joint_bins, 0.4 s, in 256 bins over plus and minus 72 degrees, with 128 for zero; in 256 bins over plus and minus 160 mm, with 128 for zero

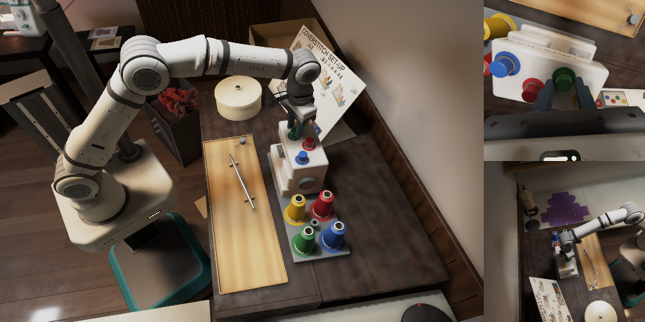R joints -69 38 71 0 71 166, 285 597 1092, 0 0 -100, -99 11 0, 33. Torso joints 537. Base. Camera 721 135 1762, -52 31 -80, 57 82 -5

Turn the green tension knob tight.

128 128 128 128 128 59 76 128 128 128 128
